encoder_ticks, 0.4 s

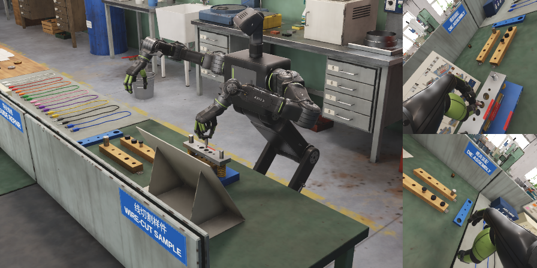R joints 110 85 -87 115 82 -78 31, 435 -391 211, 0 1 -100, 100 -1 0, 68, tips 15 5 124, 24 88 126, 6 88 125, -10 41 66, -21 40 59. L joints 82 56 -64 109 79 -75 21, 499 199 173, 0 0 -100, -86 51 0, 11, tips 15 -32 124, 24 -58 125, 6 -58 125, -10 -43 56, -22 -41 51. Torso joints 369. Base. Camera 1590 1516 939, -58 -71 -41, -77 64 -3
3298,3013,1056,3351,2986,1163,2406,68,15,5,124,24,88,126,6,88,125,-10,41,66,-21,40,59,2978,2684,1323,3291,2941,1191,2288,11,15,-32,124,24,-58,125,6,-58,125,-10,-43,56,-22,-41,51,369,0,0,2048

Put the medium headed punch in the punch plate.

3298,3013,1057,3351,2986,1163,2406,69,15,5,124,24,88,126,6,89,125,-10,41,66,-21,40,58,2972,2682,1318,3294,2927,1196,2290,0,16,-43,121,23,-53,124,6,-53,123,-10,-44,55,-21,-41,51,369,0,0,2048
